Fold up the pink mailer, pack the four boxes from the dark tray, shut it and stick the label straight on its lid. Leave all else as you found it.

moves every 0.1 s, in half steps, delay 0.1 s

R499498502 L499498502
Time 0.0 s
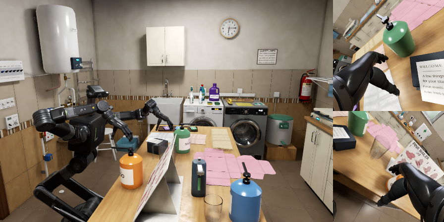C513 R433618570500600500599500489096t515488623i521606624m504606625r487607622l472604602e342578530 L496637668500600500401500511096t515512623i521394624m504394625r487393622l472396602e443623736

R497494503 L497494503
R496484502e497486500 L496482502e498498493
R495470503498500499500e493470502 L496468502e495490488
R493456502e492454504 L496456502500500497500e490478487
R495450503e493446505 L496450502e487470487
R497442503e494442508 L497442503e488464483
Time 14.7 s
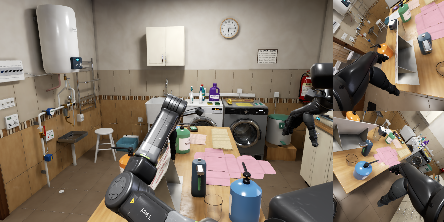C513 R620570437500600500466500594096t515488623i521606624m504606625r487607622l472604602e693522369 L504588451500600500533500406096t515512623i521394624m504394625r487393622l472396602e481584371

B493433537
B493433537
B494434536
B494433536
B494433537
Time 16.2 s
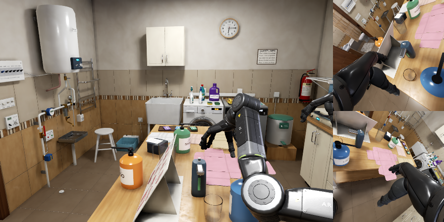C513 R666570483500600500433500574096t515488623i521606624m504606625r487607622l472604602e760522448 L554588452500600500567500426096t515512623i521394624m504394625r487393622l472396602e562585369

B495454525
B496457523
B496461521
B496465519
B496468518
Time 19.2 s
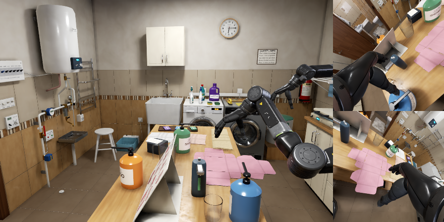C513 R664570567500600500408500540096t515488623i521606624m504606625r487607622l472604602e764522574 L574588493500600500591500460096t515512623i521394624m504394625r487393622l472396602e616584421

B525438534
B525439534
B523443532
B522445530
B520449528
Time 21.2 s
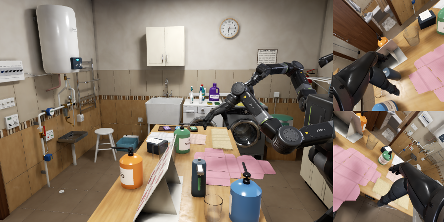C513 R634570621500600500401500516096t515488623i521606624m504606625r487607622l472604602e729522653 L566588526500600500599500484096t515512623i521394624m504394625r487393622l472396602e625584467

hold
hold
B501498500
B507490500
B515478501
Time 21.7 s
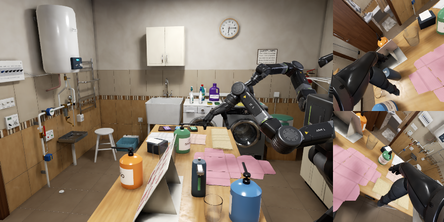C513 R634570621500600500401500516096t515488623i521606624m504606625r487607622l472604602e729522653 L566588526500600500599500484096t515512623i521394624m504394625r487393622l472396602e625584468

B524467501
B530458501
B533453501
B533453502
B530458501
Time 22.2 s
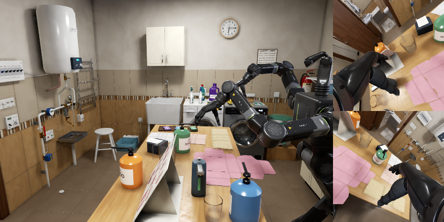C513 R624570641500600500401500515096t515488623i521606624m504606625r487607622l472604602e719523673 L556588546500600500599500485096t515512623i521394624m504394625r487393622l472396602e616584487

B524466501
B516477501
B508489501
hold
hold
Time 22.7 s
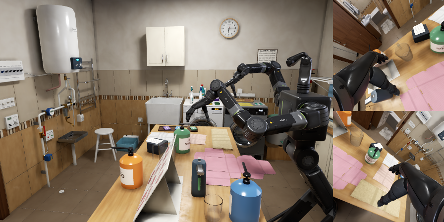C513 R615570658500600500401500515096t515488623i521606624m504606625r487607622l472604602e710522690 L547588563500600499599500485096t515512623i521394624m504394625r487393622l472396602e607585503

hold
hold
hold
hold
hold
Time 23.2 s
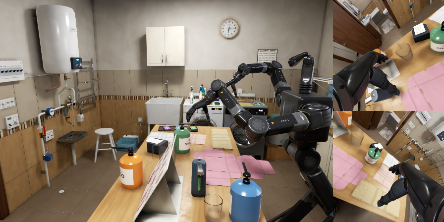C513 R615570657500600500401500515096t515488623i521606624m504606625r487607622l472604602e710522690 L548588562500600500599500485096t515512623i521394624m504394625r487393622l472396602e607584504

hold
hold
hold
R501522493500486503500 L510508500500512500500
R502546488499472504500 L519518502500526500500
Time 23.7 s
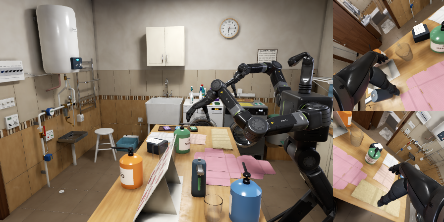C513 R615570657500600500401500515096t515488623i521606624m504606625r487607622l472604602e710522690 L548588562500600500599500485096t515512623i521394624m504394625r487393622l472396602e607584504

R503562484499462504500 L524524502500534500500
R502560481501460506500 L526522500502536501500
R502562481501458506500 L527522499502536501500
R501564480499458507500 L528524497500536500500
R501564480498460506500 L528524500500538500500
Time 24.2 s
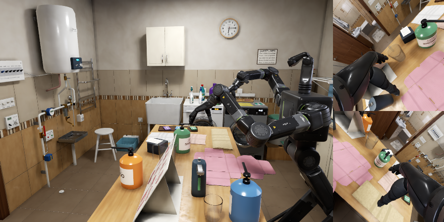C513 R615582654496600500401496489096t515488623i521606624m504606625r487607622l472604602e709535698 L552593563499600500593501462096t515512623i521394624m504394625r487393622l472396602e610591498

R502566481498460506500 L530526501501540498500
R502568481496462507500 L530526501501542498500
R502568481496464507500 L528528500500542500500
R504564480496468507500 L528528500502540501500
R504562480496470507500 L530530501502540501500
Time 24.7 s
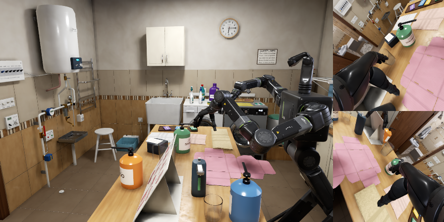C513 R615599650492600496411491456096t515488623i521606624m504606625r487607622l472604602e706549704 L559600563500600500575500434096t515512623i521394624m504394625r487393622l472396602e613597493

R511560480494474508500 L528532500501540498500
R525560482494476508500 L527532499501542498500
R547562484492478509500 L527536499501540498500
R564566485491480511500e569674497 L526536500500538500500
R580568485487478510500e597704473 L524538502500538500500
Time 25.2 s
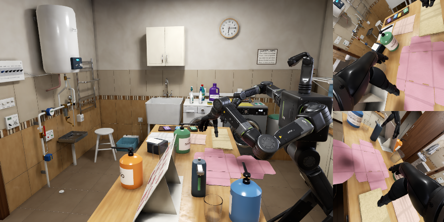C513 R618615645487599489425483436096t515488623i521606624m504606625r487607622l472604602e709565706 L566608564500600501547501411096t515512623i521394624m504394625r487393622l472396602e616602490

R590572491485476509500e608684444 L522540502502536501500
R592574492484478510500e613654419 L518544500503534500500
R592576492484482510500e614622405 L514546496501530498500
R589582490485486511500e609588398 L508550496500528500500
R583586488487488513500e598556402 L507556498500526500500
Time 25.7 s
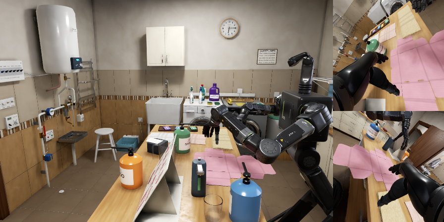C513 R640635642481594473441467426096t515488623i521606624m504606625r487607622l472604602e735608691 L571620565500600502515502401096t515512623i521394624m504394625r487393622l472396602e618607490

R565590487484488513500 L499576492501526496500
R544588487480486515500 L490592481500522490500
R524588486477484515500 L479606472501520486500
R511586486473484517500 L474610466501516483500
R504584485470486517500 L475606464500514482500
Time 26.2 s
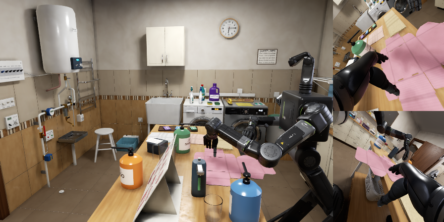C513 R654657639473586456455448427096t515488623i521606624m504606625r487607622l472604602e751621671 L570640562506600502494502400096t515512623i521394624m504394625r487393622l472396602e621613492

R503582484468488517500 L480592468498512483500
R504582483466488516500 L487560479499508489500
R503574484469490516500 L493526489501504496500
R502548488478494511500 L497506497
R501520493
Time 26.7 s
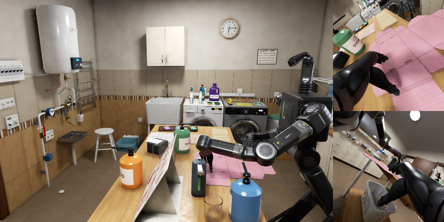C513 R655677634467565431472424441096t515488623i521606624m504606625r487607622l472604602e741636660 L567659556518598501485504401096t515512623i521394624m504394625r487393622l472396602e619614498

R500502497500498500500 L500498497
hold
hold
hold
R498534480486500507500 L503522497
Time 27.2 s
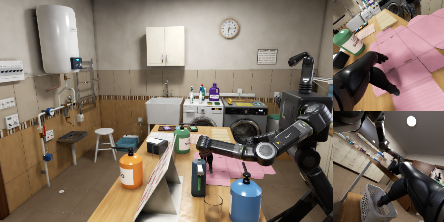C513 R655680633467561428474421444096t515488623i521606624m504606625r487607622l472604602e738638659 L567659556518598501485504401096t515512623i521394624m504394625r487393622l472396602e619614498

R495566459473498514500 L504544495
R489576434468500517500 L504550495
R485560420472500516500 L500536497
R485536402481502510500 L500524497
R485512392492504506500e496518442 L501522498
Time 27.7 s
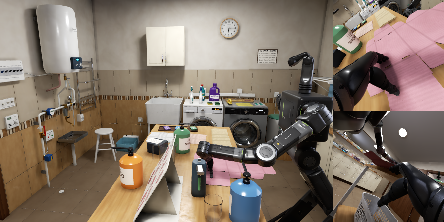C513 R653692622462542418483409461096t515488623i521606624m504606625r487607622l472604602e726647649 L567666555518598502485504401096t515512623i521394624m505394625r487393622l472396602e621616500

R485498395497504503500e518508447 L501522498
R485486408502504501500e524502465 Lm498499501
R481458422506504499500e541490485 Lt498499500
R482428436513504497500e557480497 Lt498498500
R481406464519506495500 Lm497499501
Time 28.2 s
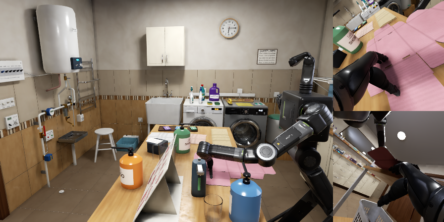C513 R650690598458539418485408464096t515488623i521606624m504606625r487607622l472604602e729649638 L567667555517599502485505401096t516513623i521394624m505394625r487393622l472396602e620616500

R477396487525506495500 Lm497498501
R472396508531508497500 Lt497497501
R468400517535508498500 Lm497498501
R457408524539504496500
R446416525539500493500 Lt497497501m496498501
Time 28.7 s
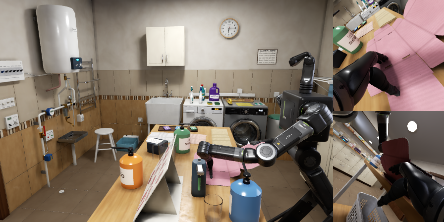C513 R644667595456558432480420444096t515488623i521606624m504606625r488606622l472603603e741642645 L567667555517599502485505401096t516513623i521394624m505394625r487393622l472396602e620616500

R436422528539498491500l499503498 Lt497497501
R432426527537500486500
R424434526534500481500 Lt497497501
R417442522529502477500l498504498e364500552
R414456517526510475500e364502523
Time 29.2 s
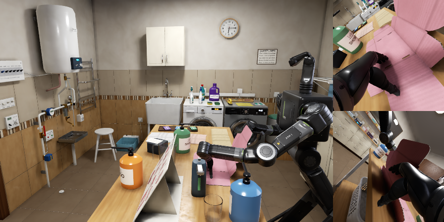C513 R630649602463582455474445421096t515488623i521606624m504606625r488607622l473602604e721640667 L567667555517599503485505401096t516513623i521394624m504394625r487393622l472396602e620616500

R410468512522520474500l497505497e372502504 Lm497498501
R408478508519526474500e380498489 Lt496497501
R409488503514528473500
R415502503510526475500
R423514502507522479500l497502499 Lm497498501
